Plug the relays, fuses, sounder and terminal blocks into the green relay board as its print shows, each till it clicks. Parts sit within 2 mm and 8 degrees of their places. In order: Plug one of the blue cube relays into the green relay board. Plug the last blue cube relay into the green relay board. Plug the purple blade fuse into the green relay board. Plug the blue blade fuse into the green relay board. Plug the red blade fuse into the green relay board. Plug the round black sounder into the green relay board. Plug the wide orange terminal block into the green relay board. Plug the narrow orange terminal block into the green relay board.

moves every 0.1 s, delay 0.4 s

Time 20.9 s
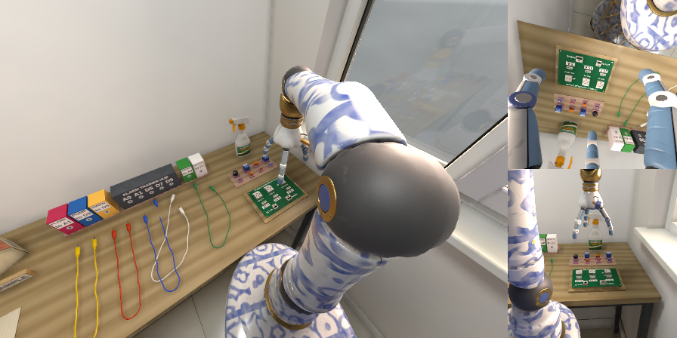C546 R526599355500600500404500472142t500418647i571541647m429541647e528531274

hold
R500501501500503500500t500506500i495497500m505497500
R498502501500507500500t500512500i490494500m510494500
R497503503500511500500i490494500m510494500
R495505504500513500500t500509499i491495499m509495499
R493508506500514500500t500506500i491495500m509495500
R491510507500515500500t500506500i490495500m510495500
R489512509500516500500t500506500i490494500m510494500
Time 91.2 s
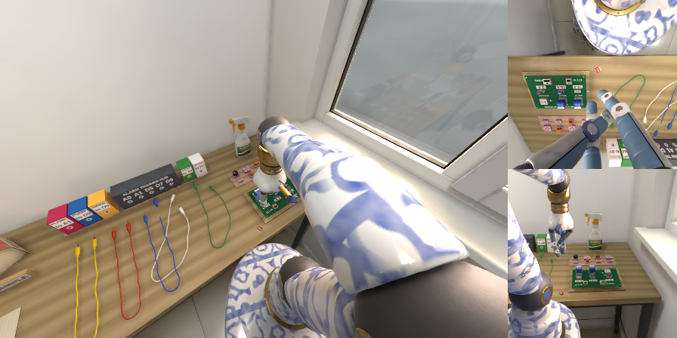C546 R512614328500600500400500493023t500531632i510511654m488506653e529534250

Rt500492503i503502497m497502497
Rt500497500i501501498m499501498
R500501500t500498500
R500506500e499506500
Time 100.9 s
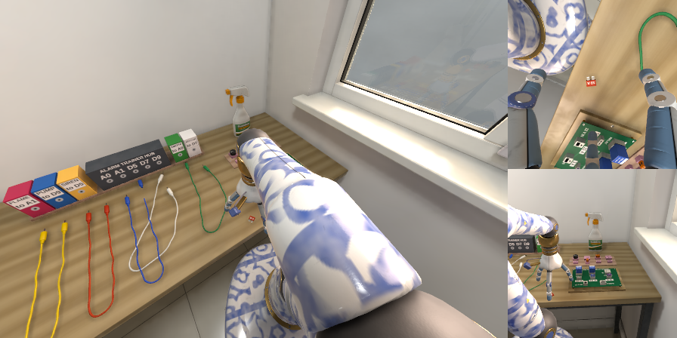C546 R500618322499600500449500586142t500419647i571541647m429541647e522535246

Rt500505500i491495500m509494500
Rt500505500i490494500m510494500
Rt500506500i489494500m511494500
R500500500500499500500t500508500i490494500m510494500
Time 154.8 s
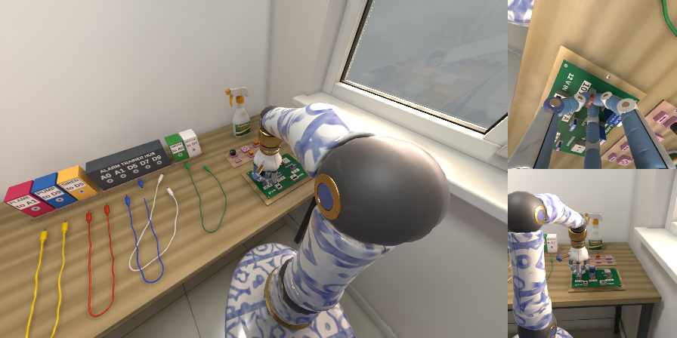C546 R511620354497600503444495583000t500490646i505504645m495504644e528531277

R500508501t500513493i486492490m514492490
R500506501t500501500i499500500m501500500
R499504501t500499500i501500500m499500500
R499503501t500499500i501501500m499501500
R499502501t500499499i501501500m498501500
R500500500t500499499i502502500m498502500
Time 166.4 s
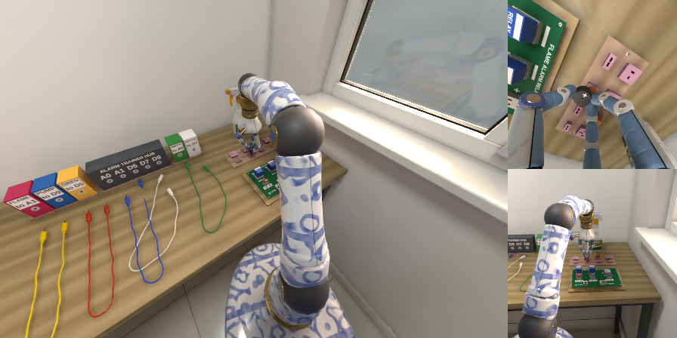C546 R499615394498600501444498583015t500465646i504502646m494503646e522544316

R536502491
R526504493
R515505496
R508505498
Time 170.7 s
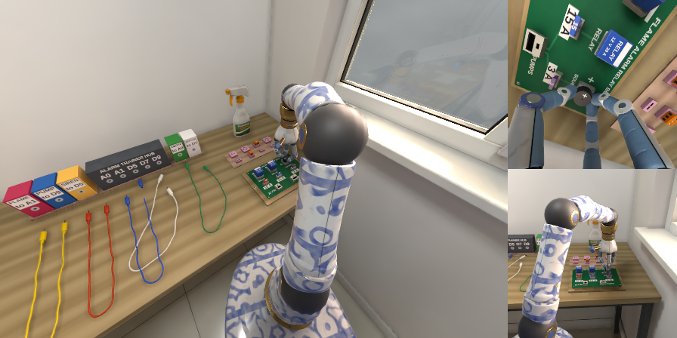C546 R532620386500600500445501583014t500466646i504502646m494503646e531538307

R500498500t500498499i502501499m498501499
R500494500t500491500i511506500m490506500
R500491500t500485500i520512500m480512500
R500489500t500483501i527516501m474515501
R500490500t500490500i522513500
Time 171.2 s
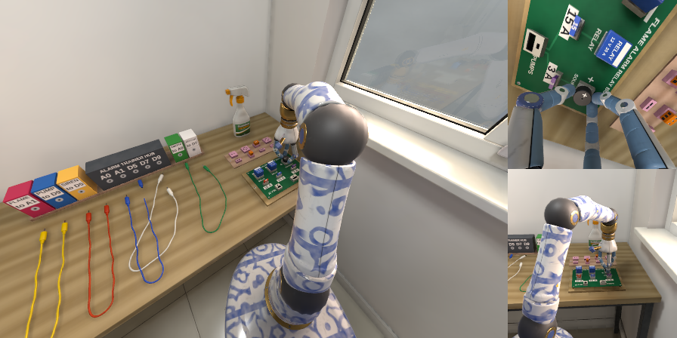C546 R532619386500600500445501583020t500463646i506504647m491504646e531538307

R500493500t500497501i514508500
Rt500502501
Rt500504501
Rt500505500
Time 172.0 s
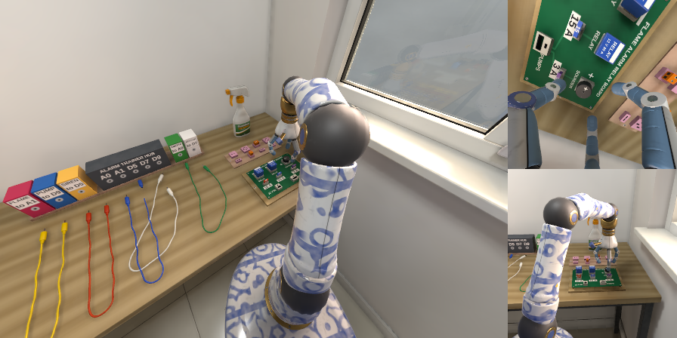C546 R532614386500600500445501583074t500448647i536521647m464520647e531538306

R489493511t500512500i496498500m505497500
R482495519t500505500m502499500
R474498528t500508498i487493497m513492496
R469501534501500501500t500504500i498499500m501499500
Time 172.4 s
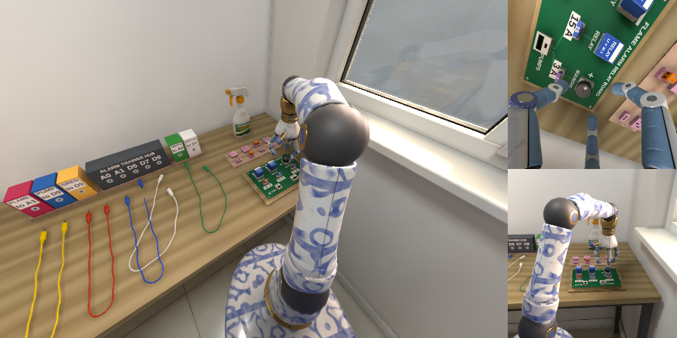C546 R531614386500600499445501583067t500453647i534519647m466519647e531538306

R466505537t500509498i492495498m509495497
R465506537t500501500i504502501m495503501
R466507536
R469507533501500501500
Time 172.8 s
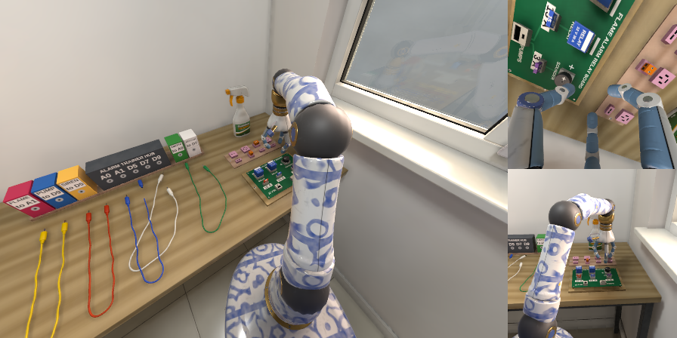C546 R523612395500600499445501583049t500464646i527516646m474515646e529541313

R475508527t500499501
R481509520
R489508512
R495506506
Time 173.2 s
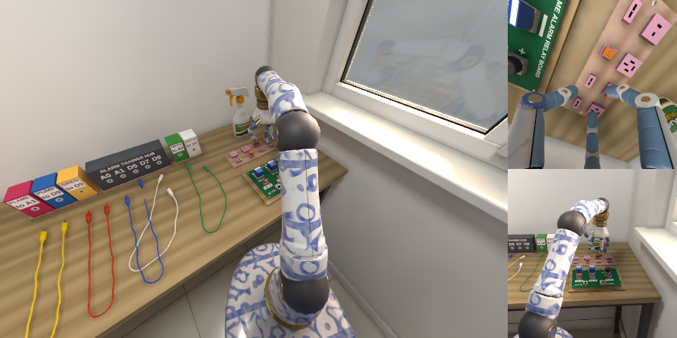C546 R510614408500600499445500583047t500467646i527516646m473515646e524553328

R498504502
hold
R500501500
hold
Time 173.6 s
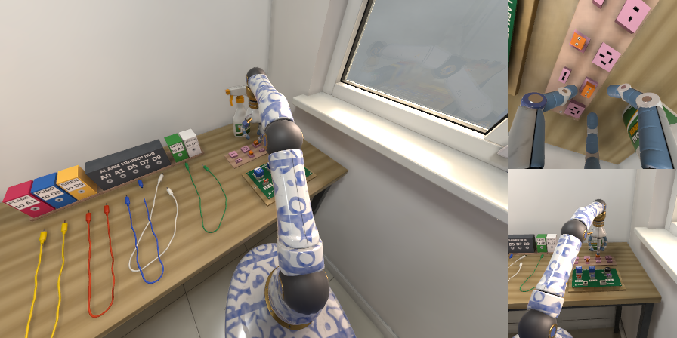C546 R502618417499600500445500583051t500466647i529517646m471517646e519563337

hold
hold
hold
R500504500500499500500t500505500i497498501m503498501
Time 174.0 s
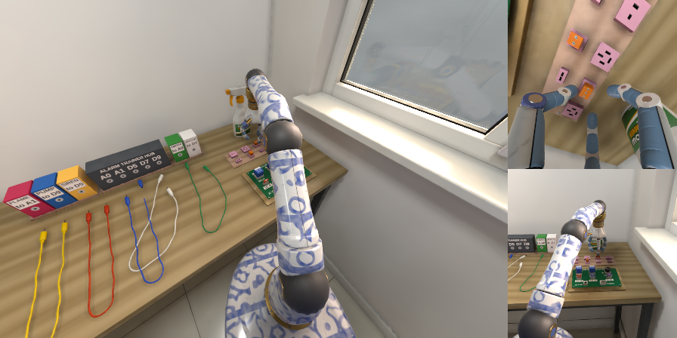C546 R501619417499600500445499583051t500466647i529517646m471517646e519564338

R500508499i496498501
R500510499t500506500i496498500m504498500
R500509499t500506500i495497500m505497500
R500506500t500505500i495497500m505497500
Rt500505500i495497500m505497500
Rt500501500i495497500m505497500
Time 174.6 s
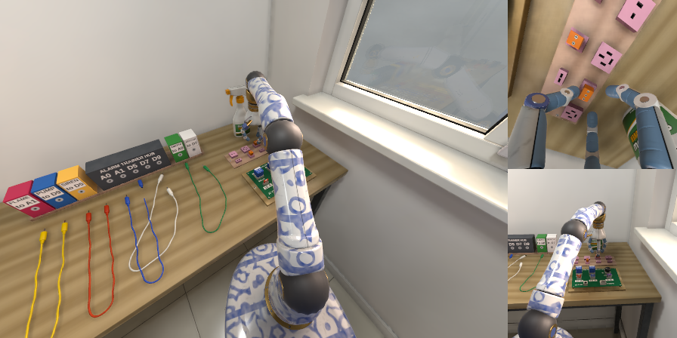C546 R501621417499600500444499583047t500470647i527516647m472516647e519563338

Ri495497500m505497500
Ri495497500m505497500
Ri495497500m505497500
Ri494497500m505497500
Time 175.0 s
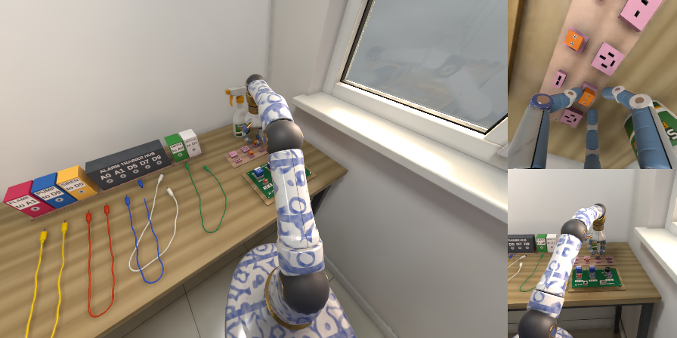C546 R501623417499600500444499583034t500475647i521512647m478512647e519563337

Ri494497500m505497500
Ri494497499m505497499
Ri494497499m505497499
Ri495497500m505497500
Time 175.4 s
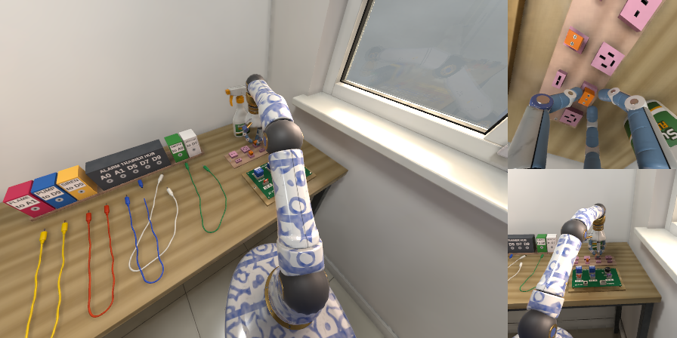C546 R501623417499600500444499583026t500474647i516509647m484509647e519563337

Ri496497500m504498500
Ri495497500m504498500
Ri500499499m505497499
Rm505497499
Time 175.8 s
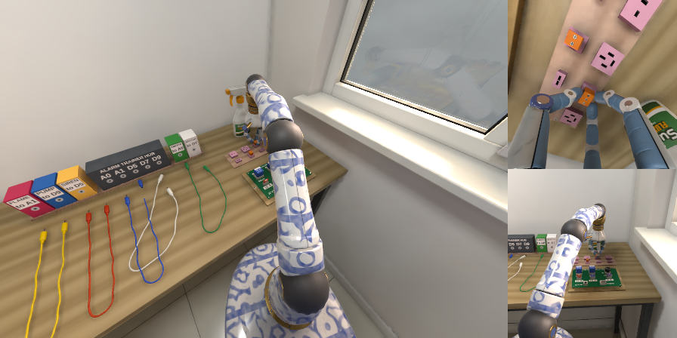C546 R501623417499600500444499583017t500474647i509506647m489506646e519563337

Rt500506498i494496496m505497497
Rt500512495i485491491m511493492
Rt500518492i478488486m518489486
Rt500518492i480488486m519489485
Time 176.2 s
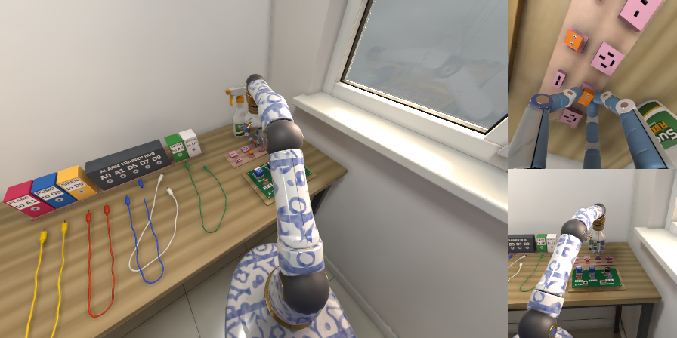C546 R501623417499600500444499583013t500474647i508505647m492505647e519563337

Rm519489486
Ri480488486
hold
R500499500
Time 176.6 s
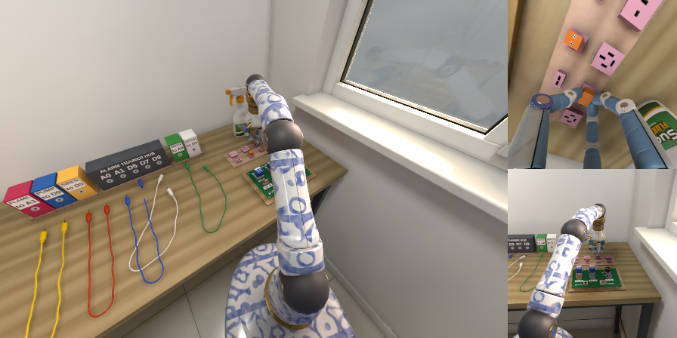C546 R501623417499600500444499583010t500475646i505504646m494504646e519563337

R500495500
R501491499
R504487494
R509485486
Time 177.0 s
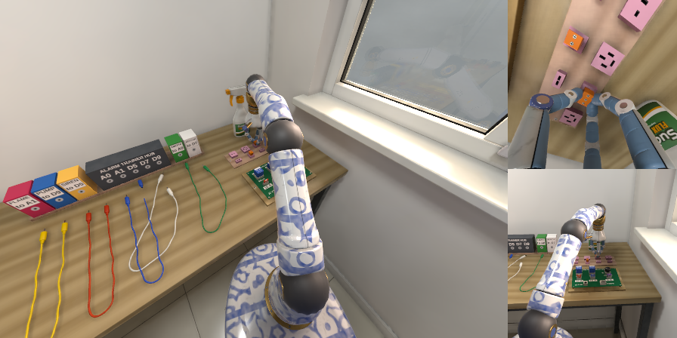C546 R501623417499600500444499583009t500476646i505503646m494503646e519563337

R517486474
R524489464
R529492457
R530494454
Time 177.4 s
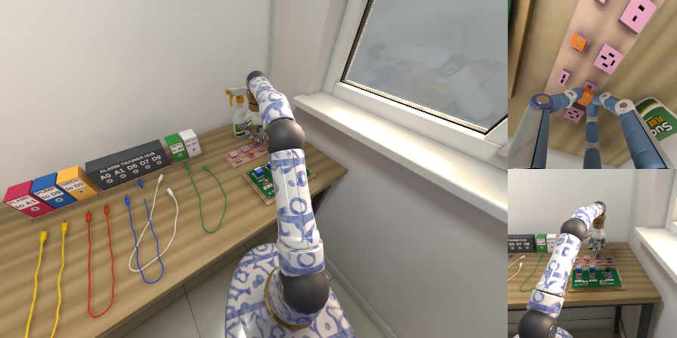C546 R502619416499600500444499583009t500476646i505503646m494503646e519562336

R531495452
R531495451
R531495452
R531495453
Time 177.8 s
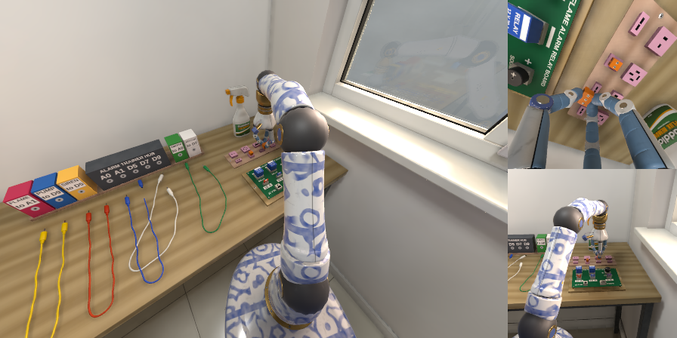C546 R512615401499600501444498583009t500476646i505503646m494503646e525548322

R530496454
R529498456
R523503464
R517507474
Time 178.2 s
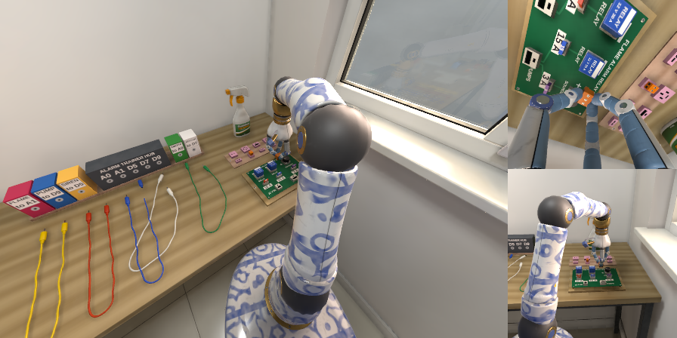C546 R525613381499600501444498583009t500476646i505503646m494503646e529537302

R510508486
R505507494499500500500
R502505498
hold
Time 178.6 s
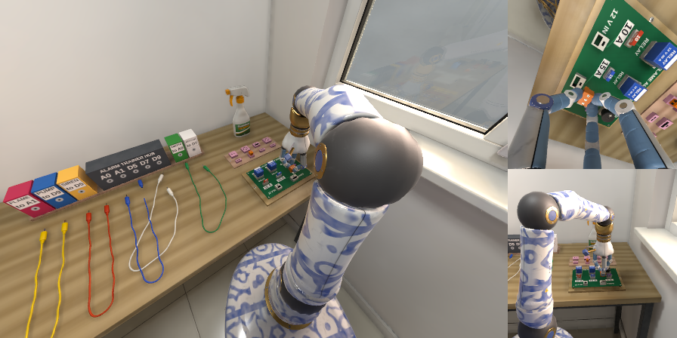C546 R536614365499600501444498583009t500476646i505503646m494503646e531532286

hold
hold
hold
hold
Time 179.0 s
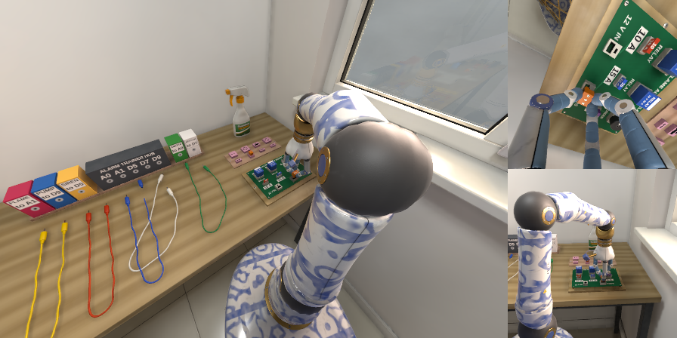C546 R538616362499600501444499583009t500476646i505503646m494503646e531532283

hold
R499501500500499500500
R499502499501497500500
R499503499
R500503500
R500503500
R500503500
R500503500
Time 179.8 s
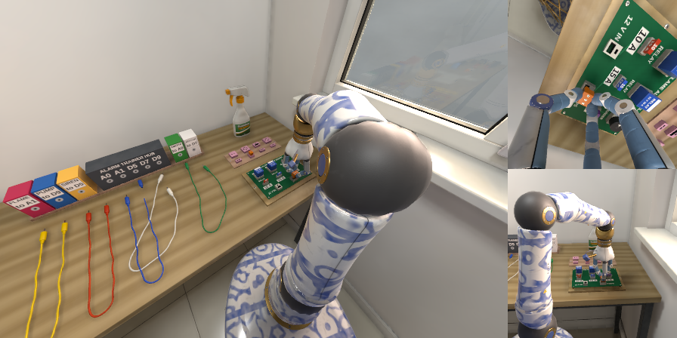C546 R538617362499600501442499582009t500476646i505503646m494503646e531532283

hold
hold
hold
R500505500t500524488i474484477m526485478
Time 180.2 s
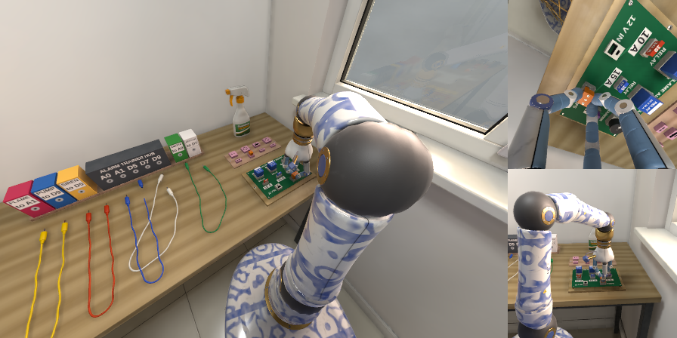C546 R538618362499600501442498581009t500476646i505503646m494503646e531532283

R500507500t500526487i472483474m528484476
R500509500m528484475
R500510500i472483474
R500510500
R500512500
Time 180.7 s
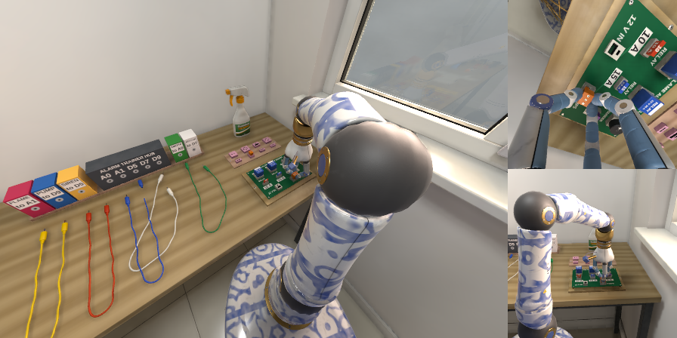C546 R538619362499600501442498581008t500476646i504503646m494503646e531532283

hold
Ri472483475m528484476
hold
hold
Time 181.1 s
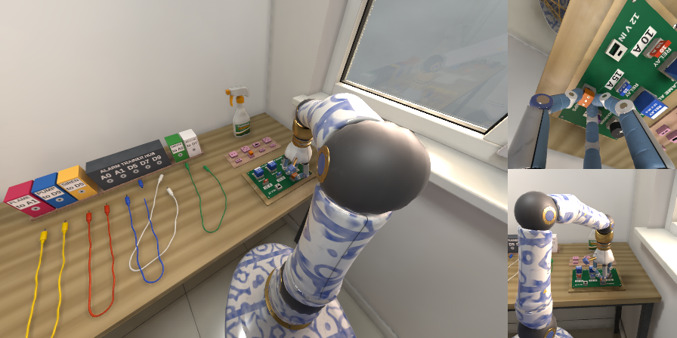C546 R538620362499600502442498581008t500477646i504504645m494503645e531532284

R500508501t500513495i485490489m515491490
R500505501t500499500i499500500m501500500
R500503500i501500500m499500500
R500500500t500499500i501501500m499501500
R500499499t500499500i501500499m499500499
R501498499t500498500i502501500m498501500
R501494499t500491500i512505500m489506500
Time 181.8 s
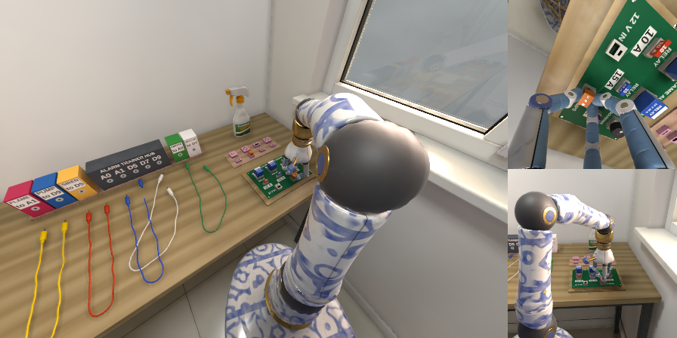C546 R538620362499600501442499581009t500476646i505504646m493504646e531532284

R500488500t500485501i525512500m478512500
R496483503i529514499m478512500
R491481508t500493500i517508500m486507500
R481483518499501500500t500499500i505503500m495503500
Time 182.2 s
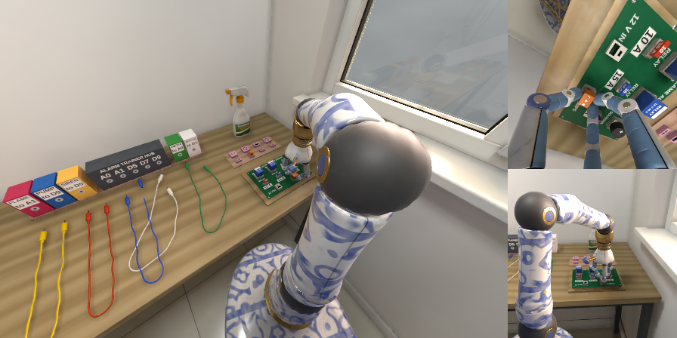C546 R538620361499600501442498581015t500473646i507506646m491506646e531532283

R472488526t500503500i498499501
R465494531t500504500
R462498533t500505500
R461501535t500504500
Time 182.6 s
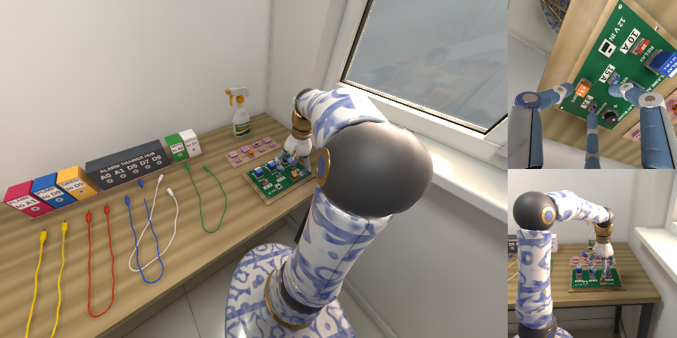C546 R536612364499600501442498581058t500459646i532518646m470517646e531532283

R461502535501501500500
R461501535
R461502534501501501500
R463506533500501501500
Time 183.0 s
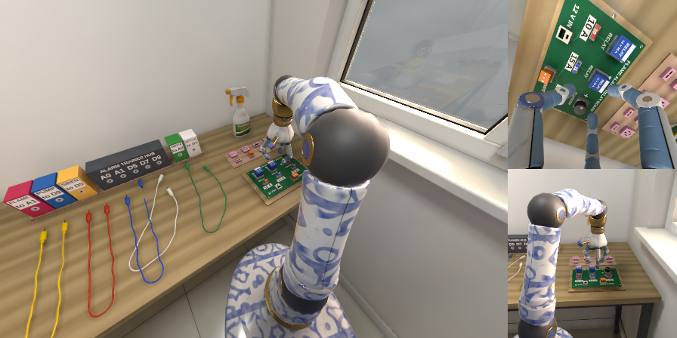C546 R521610376499600500443500582054t500464646i530517647m470517646e529534294

R467510529
R476514522
R485517513
R494514506
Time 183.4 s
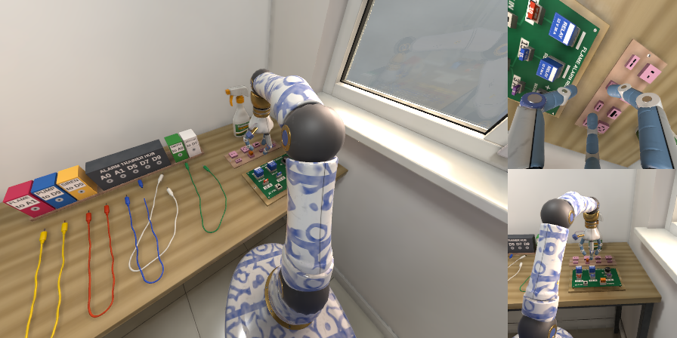C546 R505611390499600500444500583052t500466646i529517647m470517646e525540309

R498509502
R500504501
R500502500
hold
